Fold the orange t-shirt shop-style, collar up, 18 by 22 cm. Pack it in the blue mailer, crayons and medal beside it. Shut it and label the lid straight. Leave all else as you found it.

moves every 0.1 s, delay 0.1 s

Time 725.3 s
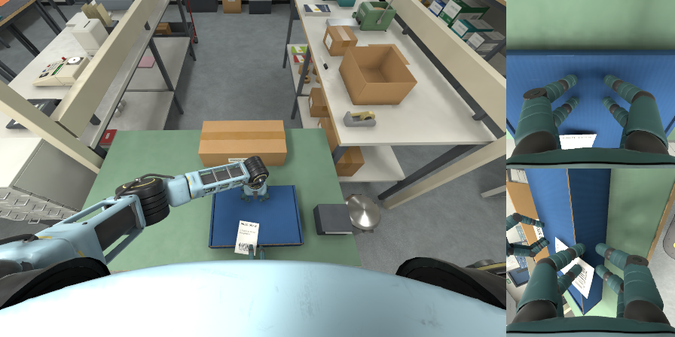C560 R504689268497562578501578438013t518485631i519515631m481515631r481479633e572617220 L503684321500600501600500502036t519526631i519474631m481474631r481526631e441602286 E500560

Rr500534486
Rr500534485
Rr500535484
Rr500536484
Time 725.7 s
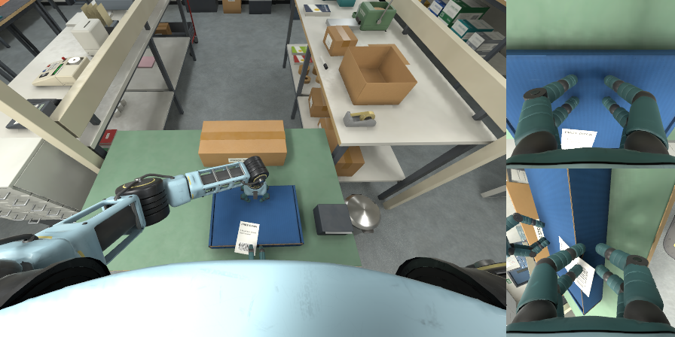C560 R504689268497562578501578438013t518485631i519515631m481515631r481480632e572617220 L503684321500600501600500502036t518526631i519474631m481474631r481526631e441602286 E500560

Rr500536483 Lt500501500
Rt500494500i500505501m500505500r500532485
R501506501498500497500i500505500r500531484
R501504501499500497500i500505500
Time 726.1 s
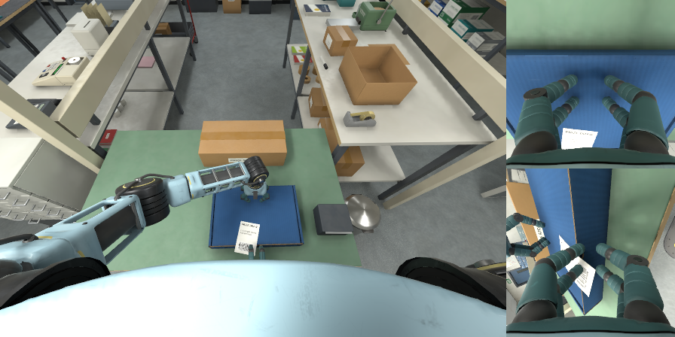C560 R504689268497562578501578438017t518483631i519516631m481517631r481480632e572617220 L503684321500600501600500502036t518526631i519474631m481474631r481526631e441602286 E500560

R501503501
R501502501500500498500t500496501 Lt501500501
R501501500501500498500t500495501r500528485
R500500501502501498500t500499500r500518490 L500502500
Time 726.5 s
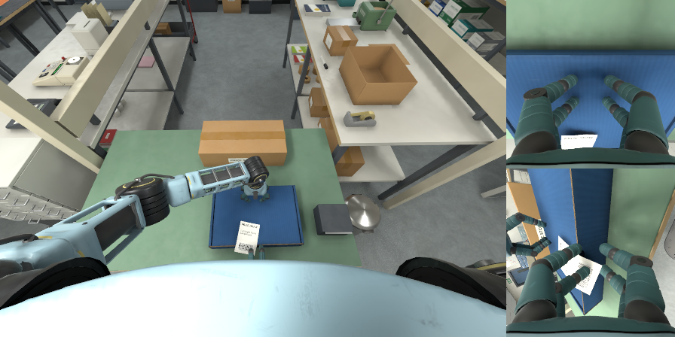C560 R505689268498562579502579438024t518480631i519520631m481521632r481499624e572617220 L503683321500600501600500502036t518526631i519474631m481474631r481526631e441602286 E500560

R497497500503502499500r500487507
R495498499504503499500t500501500r500475512
R493499499504504500500r500474512
R492500500504505500500 Lt500501500
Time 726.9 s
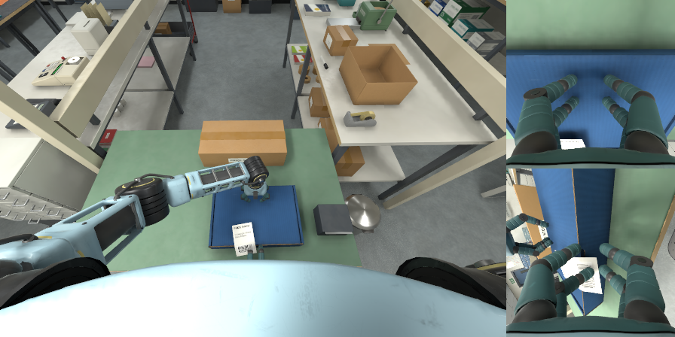C560 R504688268500559581501581441024t518480631i519520631m481520631r481493627e570617220 L503683321500600501600500502036t519526631i519474631m481474631r481526631e441602286 E500560

R489500500504505500500r500491503 Li500501500
R489500501504506500500
R488500500504506500500
R489500501504506500500 Lt500501500
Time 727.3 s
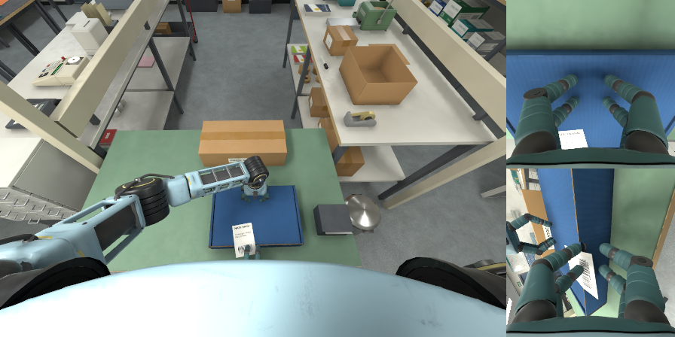C560 R500688268506554584498584446024t518480631i519520631m481520631r481481631e562618220 L503683321500600500600500502036t519526631i519474631m481474631r481526631e441602286 E500560

R489501501504505499500
R490500501504505499500
R490501501504504499500
R491500501504504500500
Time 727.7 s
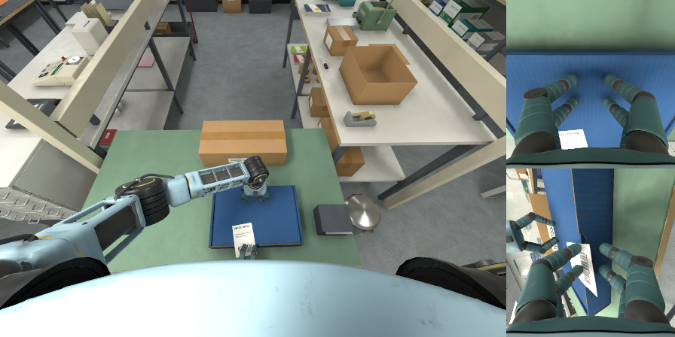C560 R497688268511550586495586450024t518480631i519520631m481520631r481481631e554618220 L503683321500600500600500502036t519526631i519474631m481474631r481526631e441602286 E500560

R491500502503504500500
R492500502503504500500
hold
R497500500
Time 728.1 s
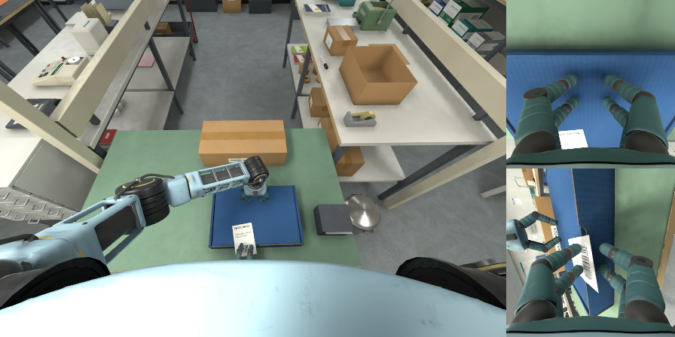C560 R495688269514547587494588453024t518480631i519520631m481520631r481481631e549617221 L503683321500600500600500502036t519526631i519474631m481474631r481526631e441602286 E500560

hold
Li500499500
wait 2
L500503500
Lt499500500i500500501
R500501501 L500502500t499500500
Lt500501500
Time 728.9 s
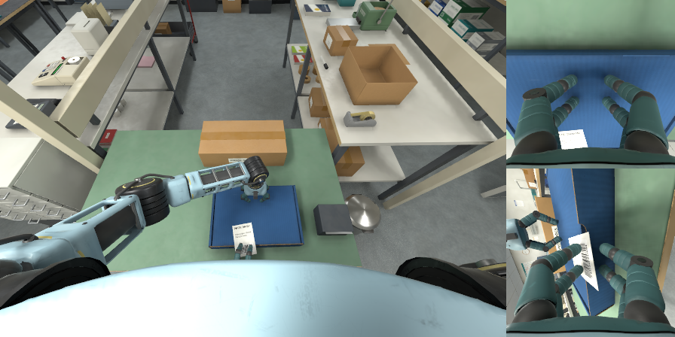C560 R494688269515547587493588454024t518480631i519520631m481520631r481481631e547617222 L503684321500600501600500503036t518526631i519474631m481474631r481526631e441602286 E500560

Lt501500500
hold
L500503500
hold
L500502500
Lt499500500
R501498498501498500500
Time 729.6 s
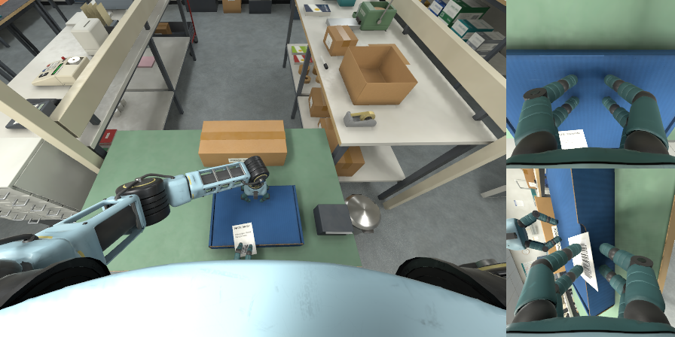C560 R494689269515547587493588454024t518480631i519520631m481520631r481481631e547617222 L503684321500600500600500502036t519526631i519474631m481474631r481526631e441602286 E500560

R501495497502496501500
R502495496503494501500
R502497497504492501500
R502499498504491500500
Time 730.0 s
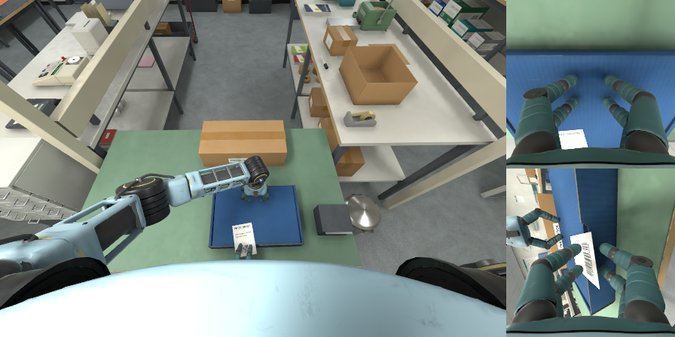C560 R495687268511545589495589455024t518480631i519520631m481520631r481481631e550617221 L503684321500600500600500503036t518526631i519474631m481474631r481526631e441602286 E500560

R502500499504490500500
R502500499504490500500 Li500499501
R502500499504490500500
R502500499504489500500 Lt501500501
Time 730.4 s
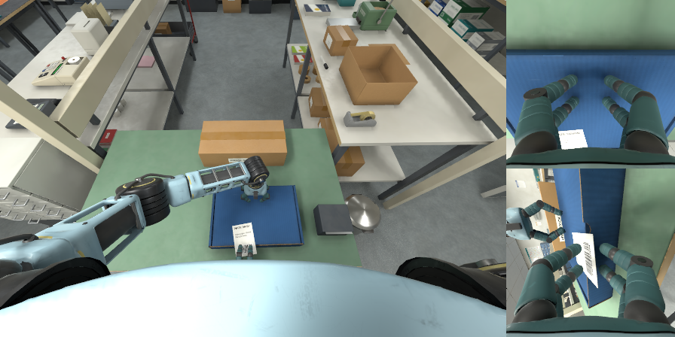C560 R495687268500541591500591459024t518480631i519520631m481520631r481481631e555618222 L503683321500600500600500503036t518526631i519474631m481474631r481526631e441602286 E500560

R502501500504489500500
R502501500504490500500
R502501500504491500500
R502500500504492500500 L499503500
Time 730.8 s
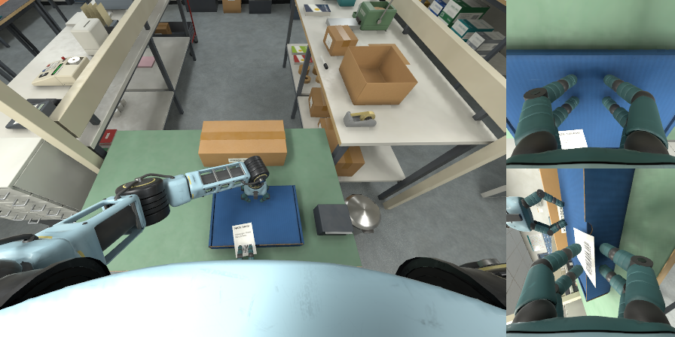C560 R495687268490537592504593463024t518480631i519520631m481520631r481481631e559619223 L503683321500600501600500502036t519526632i519474632m481474631r481526631e441602286 E500560

R502500500503492500500 Lt500501499
hold
R501500500 L499502500i500500499
Li500499500
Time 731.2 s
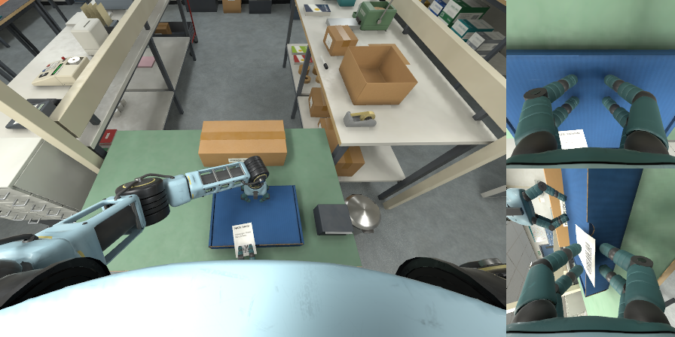C560 R495687268483534592507594466024t518480631i519520631m481520631r481481631e562619225 L503684321500600501600500502036t519526631i519474631m481474631r481526631e441602286 E500560

hold
L500502500
Lt500500501i500500501
hold
Rt500505500i500495500m500494500r500506500
R500500501500500501500 Lt499500500
R499499501t500505500m500494500
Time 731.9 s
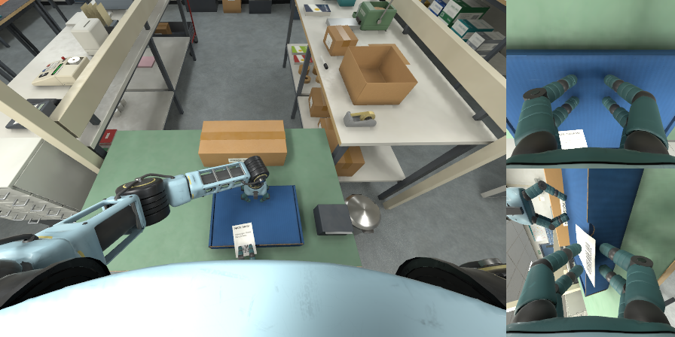C560 R495687268483534592507594466022t518481631i519520631m481520631r481481631e562619225 L503683321500600500600500502036t519526631i519474631m481474631r481526631e441602286 E500560

Rt500505500i500495500m500494500r500506500
R500498501t500505500i500495500m500494500r500506500
Rt500505500m500494500r500506500
R500498501t500505500i500495500m500494500r500506500
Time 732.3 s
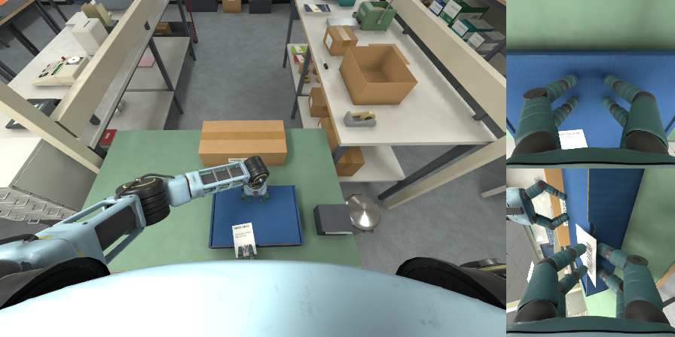C560 R495687268483534592506594466008t518488631i519513631m481511631r481489631e563619225 L503684321500600501600500503036t518526631i519474631m481474631r481526631e441602286 E500560

Rt500505500i500495500m500494500r500506500
Rt500505500 Lt501500500
Rt500504500i500495500r500501499
Rt500502499i500498499m500495498r500505498
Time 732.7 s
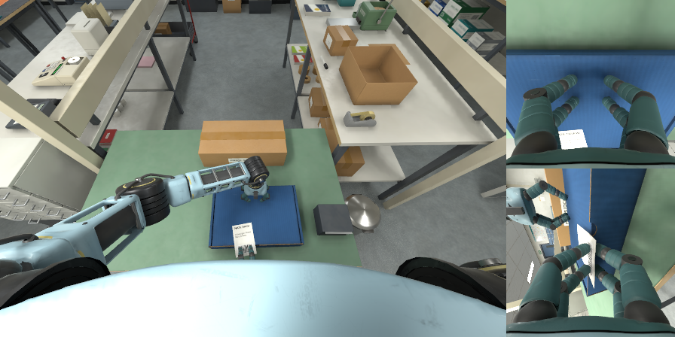C560 R495686269483534592506594466000t518493632i519508631m481508632r481493632e563619225 L503684321500600501600500503036t518526631i519474631m481474631r481526631e441602286 E500560

Rt500505497i500492496m500489495r500511495 Lt500500501
Rt500509495i500487493m500484492r500517492
Rt500511494i500485492m500482490r500518490
Rt500510495i500486493 Lt500501500
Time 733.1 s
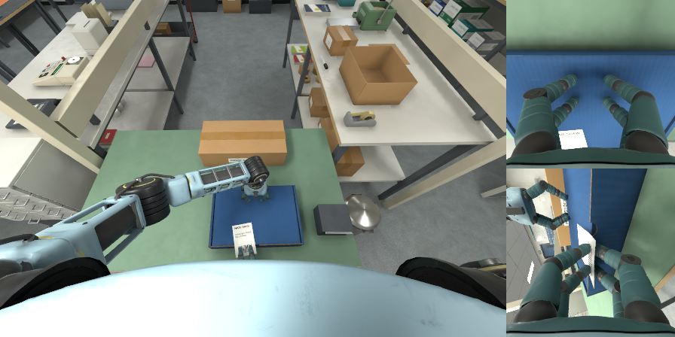C560 R495686269483534592506594466000t518494631i519507630m481506632r481494632e563619225 L503683321500600501600500502036t519525631i519474631m481474631r481526631e441602286 E500560

Rm500483491r500517491
Li500501500
Lt500501500
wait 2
R500495500 L499501500
R500490500 L499500500
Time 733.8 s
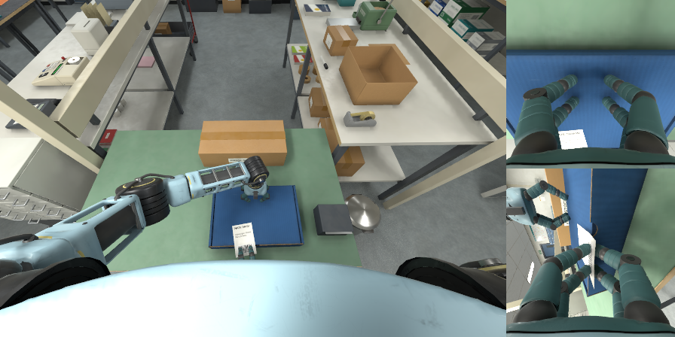C560 R495686269483534592506594466000t518494630i519506630m481506631r481495631e563619225 L503684321500600501600500503036t519526631i519474631m481474631r481526631e441602286 E500560

R500486500 L500498500
R500484500 L500497500
R500483500 L500496499
R501483500 L500495499
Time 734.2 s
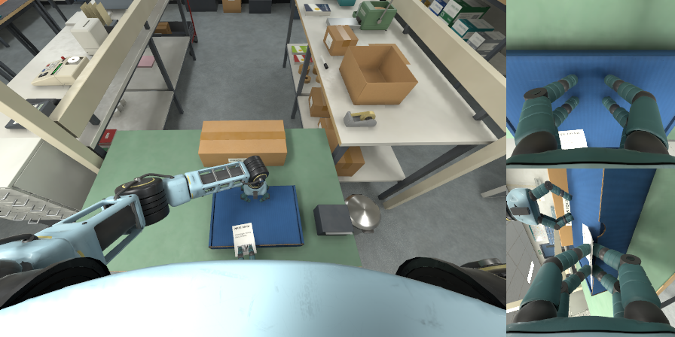C560 R495683269483535592506594466000t518494630i519506630m481506631r481495631e566619224 L503683321500600500600500502036t519526631i519474631m481474631r481526631e441602285 E500560

R500483501 L500494499
R501483502 L500494499
R502482505501502500500 L500494499
R503482508501503500500 L499494499
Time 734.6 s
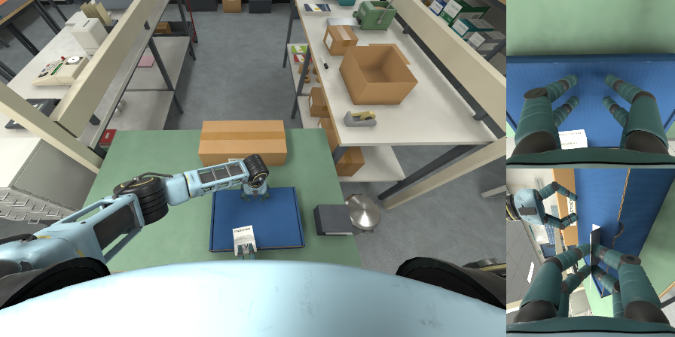C560 R495678269483535592506594466000t518494630i519506630m481506631r481495631e569618223 L503682321500600500600500502036t519527631i519474631m481474631r481526631e440601286 E500560

R505483512 L499493499
R506484514501503500500 L499493500
R507487516500503500500 L500494500
R507491517500504500500 L500494500
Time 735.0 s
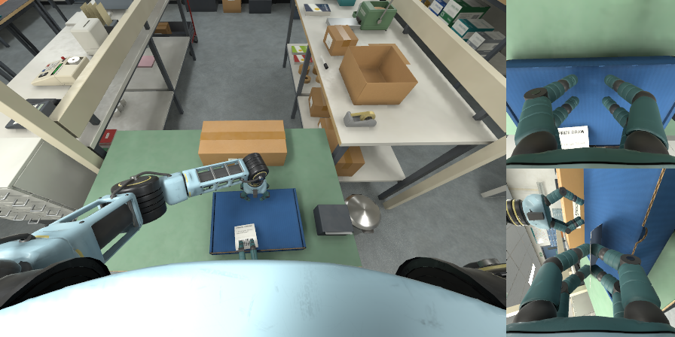C560 R497671273486534593505594466000t518494630i519506630m481506631r481495631e573618223 L503679321500600500600500503036t519527631i519474631m481474631r481526631e439601286 E500560

R507495517500504500500 L500494499
R507497517500504500500 L500493499
R506499516500503500500 L500493500
R506499517499503500500 L500493500
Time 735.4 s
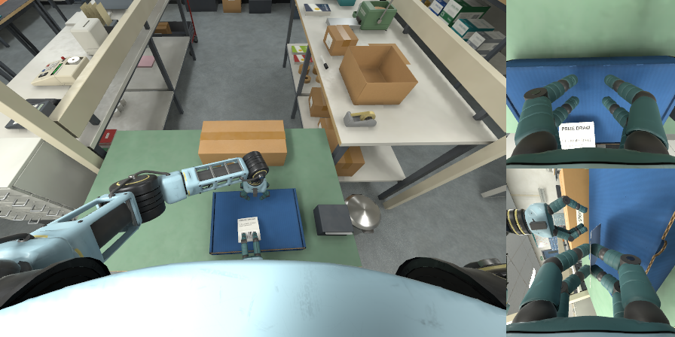C560 R499670279490535593504594465000t518494630i519506630m481506631r481495631e574618225 L503678321500600500600500502036t519527631i519474631m481474631r481526631e438600287 E500560

R506500517499503500500 L500494500
R507500517499503500500 L500494500
R507500517499503500500 L500494500
R507500517499503500500 L500494500
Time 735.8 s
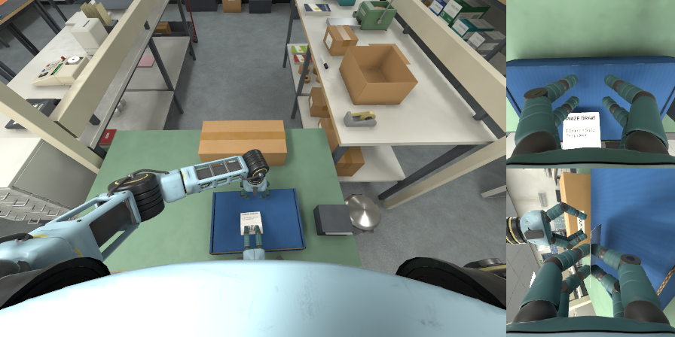C560 R501670284492536593503593464000t518494630i519506630m481506631r481495631e574618226 L503676321500600500600500502036t519527631i519474631m481474631r481526631e438600287 E500560

R506501516 L500495500
R505501516499502500500 L500495500
R505501515499502500500 L500495500
R505501514499502500500 L500495500
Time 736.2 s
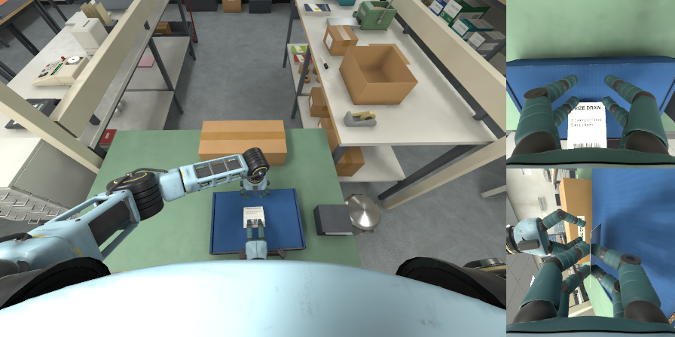C560 R503670290495537593502593463000t518494630i519506630m481506631r481495631e574618228 L503674322500600500600500502036t519527631i519474631m481474631r481526631e438599287 E500560

R504500510
R502500505
hold
hold
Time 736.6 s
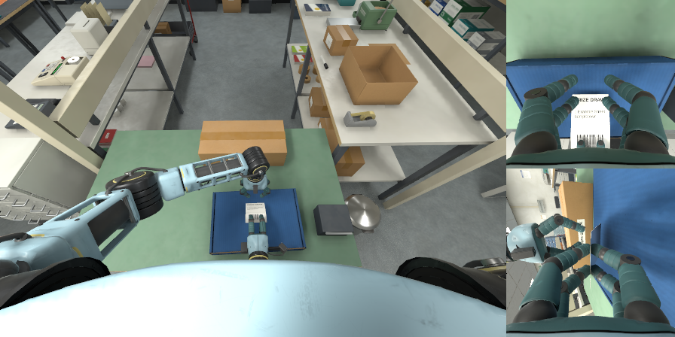C560 R504670293496538593501593462000t518494630i519506630m481506631r481495631e575619229 L503673322500600500600500502036t519527631i519474631m481474631r481526631e437599287 E500560

hold
hold
hold
R499499499
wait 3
R501502498 L499500498
R502505498500500499500 L500500496
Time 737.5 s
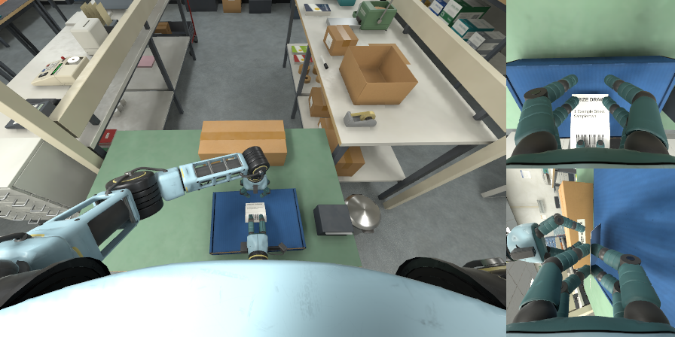C560 R504670293496538593501593462000t518494630i519506630m481506631r481495631e575619229 L503673322500600500600500502036t519527631i519474631m481474631r481526631e437599288 E500560

R502507498500499499500 L500500494
R502507498499499499500 L500500493
R501506498498499499500 L500500493500499500500
R501505498496499500500 L500500493
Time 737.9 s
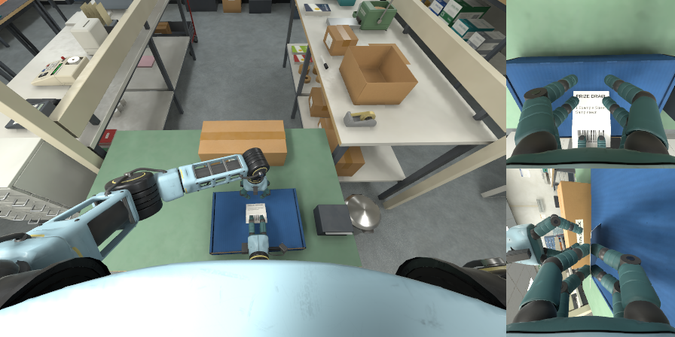C560 R505673293496538592502592462000t518494630i519506630m481506631r481495631e575619229 L503673320500600500600500503036t519527631i519474631m481474631r481526631e437599287 E500560

R500505497495500500500 L500500493
R500504497495500500500 L500501493
R500503497495500499500 L500501492
R500503497494500500500 L500501492500499501500
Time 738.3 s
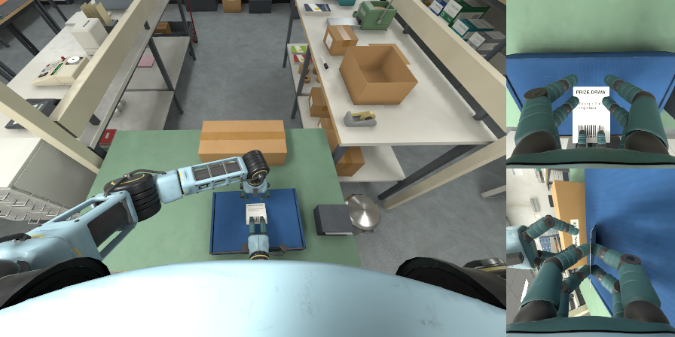C560 R505674293496543590503590457000t518494630i519506630m481506631r481495631e575618229 L503674318500600500600500503036t519527631i519474631m481474631r481526631e436600287 E500560

R500503498494500500500 L500501493
R500503498494500500500 L500502493
R500503497494500499500 L500502493
R500503497494500499500 L500503493
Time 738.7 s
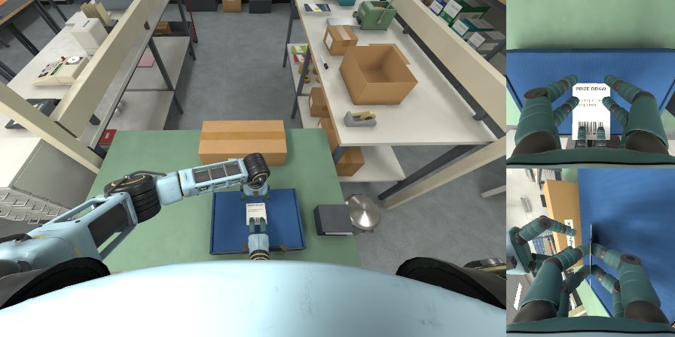C560 R505675292496549587503587451000t518494630i519506630m481506631r481495631e575618228 L503674316500600500600500504036t519527631i519474631m481474631r481526631e436601286 E500560

R500503497494500500500 L500503493
R500503498494500500500 L500503493
R500503498494500500500 L500504494
R500503498494500500500 L500504494500499500500
